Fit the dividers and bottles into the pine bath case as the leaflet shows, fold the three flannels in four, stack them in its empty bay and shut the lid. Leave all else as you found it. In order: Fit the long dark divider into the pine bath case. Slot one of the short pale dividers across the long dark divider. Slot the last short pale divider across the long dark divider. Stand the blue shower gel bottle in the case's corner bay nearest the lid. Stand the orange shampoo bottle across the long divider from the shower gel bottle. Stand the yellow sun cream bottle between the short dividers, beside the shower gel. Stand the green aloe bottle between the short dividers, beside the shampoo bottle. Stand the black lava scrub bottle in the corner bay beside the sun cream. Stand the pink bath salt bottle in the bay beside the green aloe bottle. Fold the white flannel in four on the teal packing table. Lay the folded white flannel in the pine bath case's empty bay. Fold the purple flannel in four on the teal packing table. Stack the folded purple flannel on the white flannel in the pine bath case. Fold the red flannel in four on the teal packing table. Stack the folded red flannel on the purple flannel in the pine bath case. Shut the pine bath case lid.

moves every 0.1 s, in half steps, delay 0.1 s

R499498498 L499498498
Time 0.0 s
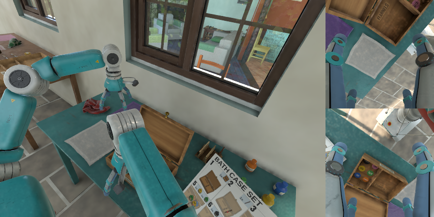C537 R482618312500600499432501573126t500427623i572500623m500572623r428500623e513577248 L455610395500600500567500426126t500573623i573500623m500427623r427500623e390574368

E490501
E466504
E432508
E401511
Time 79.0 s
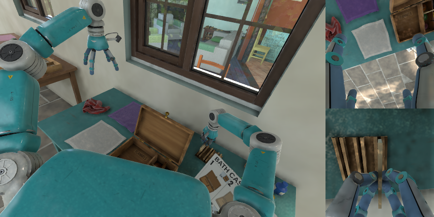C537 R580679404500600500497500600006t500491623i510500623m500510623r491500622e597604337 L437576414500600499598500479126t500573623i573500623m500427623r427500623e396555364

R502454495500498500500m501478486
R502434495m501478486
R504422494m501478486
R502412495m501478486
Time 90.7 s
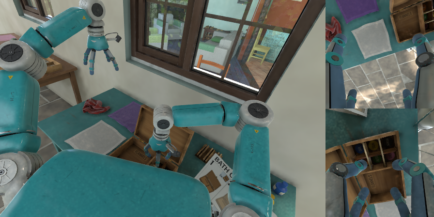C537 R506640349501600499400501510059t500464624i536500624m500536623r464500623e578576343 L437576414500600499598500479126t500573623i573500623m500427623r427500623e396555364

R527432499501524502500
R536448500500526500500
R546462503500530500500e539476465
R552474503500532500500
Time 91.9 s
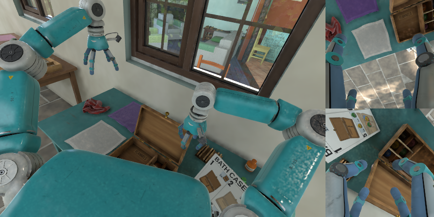C537 R537618351500600499428501569059t500464624i536500624m500536623r464500623e602566320 L437576414500600499598500479126t500573623i573500623m500427623r427500623e396555364

R558482503500534500500
R558482503500534500500e526496455
R556484502500532500500
R556484502502532499500
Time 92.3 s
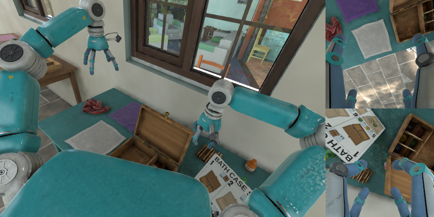C537 R549614352499600499447500585059t500464624i536500624m500536623r464500623e609566311 L437576414500600499598500479126t500573623i573500623m500427623r427500623e396555364

R554486504499534498500
R551492506499534498500
R546496505500532500500
R544500504500532500500
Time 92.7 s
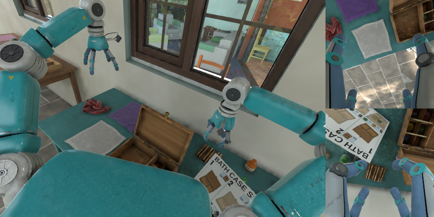C537 R561612353500600499469501595059t500464624i536500624m500536623r464500623e613567304 L437576414500600500598500479126t500573623i573500623m500427623r427500623e396555364

R542504504500532500500
R538506506500534500500
R538506506500534500500
R538506506500532500500
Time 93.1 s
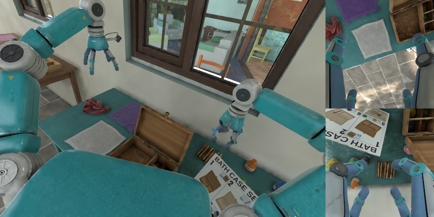C537 R570613355499600499493501600059t500464624i536500624m500536623r464500623e616569299 L437576414500600500598500479126t500573623i573500623m500427623r427500623e396555364

R538506506502532499500
R538506506502534499500
R538506506500534500500
R538508506500532500500e504500488
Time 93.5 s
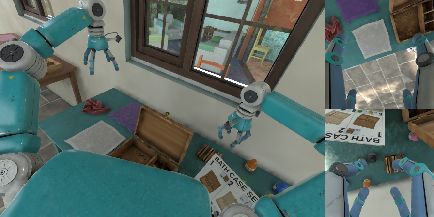C537 R578615356499600500518500598059t500464624i536500624m500536623r464500623e618570296 L437576414500600499598500479126t500573623i573500623m500427623r427500623e396555364

R538508506500532500500
R537506504500532500500
R537506504500532500500
R538506506500534500500
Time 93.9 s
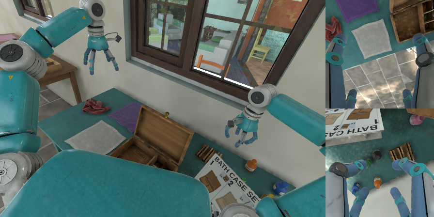C537 R586617358499600500541501591059t500464624i536500624m500536623r464500623e619571293 L437576414500600500598500479126t500573623i573500623m500427623r427500623e396555364

R538506506500534500500
R538506506500532500500
R538506506500532500500
R538508506500534500500
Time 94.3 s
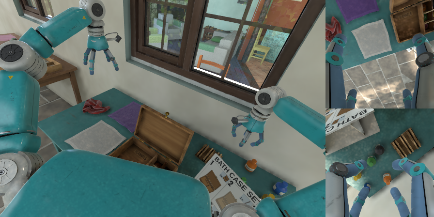C537 R595619359499600500562501578059t500464624i536500624m500536623r464500623e620572291 L437576414500600499598500479126t500573623i573500623m500427623r427500623e396555364

R538508506500532500500
R535506505500530500500
R533504503500530500500
R529504503500524500500
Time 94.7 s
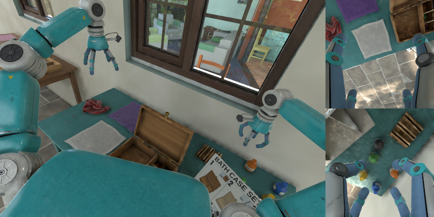C537 R603621361499600500579501561059t500464624i536500624m500536623r464500623e621574290 L437576414500600499598500479126t500573623i573500623m500427623r427500623e396555364

R522502503501518497500
R513500502501512497500
R508500499500508500500
R504498499
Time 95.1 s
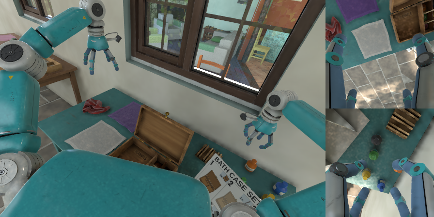C537 R608622362500600500587500549059t500464624i536500624m500536623r464500623e621574290 L437576414500600499598500479126t500573623i573500623m500427623r427500623e396555364

hold
hold
R503500497502498499500t500501500i499500500m500499500
R511502494501494497500t500505499i493500498m500494499r506500499
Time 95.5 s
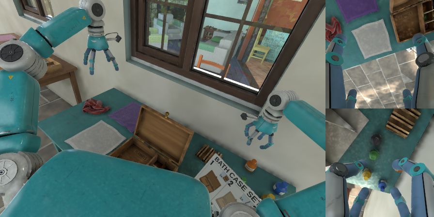C537 R608622362499600500588501548059t500464624i536500624m500536623r464500623e621574290 L437576414500600499598500479126t500573623i573500623m500427623r427500623e396555364

R525506491501490496500t500502500i499500500m500498500r502500500
R536510487501484496500
R549516483502478493500t500499500
R559520481501474491500i501500500
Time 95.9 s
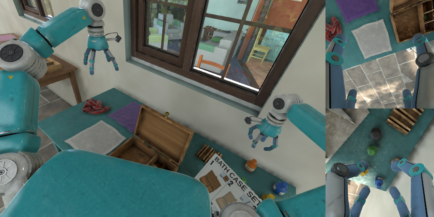C537 R614625360502600501583498556054t500466623i534500623m500534623r466500623e622575288 L437576414500600499598500479126t500573623i573500623m500427623r427500623e396555364

R569522478500470489500
R572524477502468489500
R572524475502466489500
R572524475502466489500
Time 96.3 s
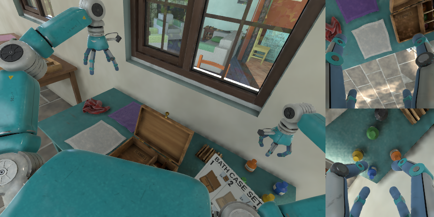C537 R629630356509600503568491573055t500466623i534500623m500534623r466500623e624578282 L437576414500600499598500479126t500573623i573500623m500427623r427500623e396555364

R574524476502468489500
R574524476502468489500
R572526477502466487500
R572526477502466487500
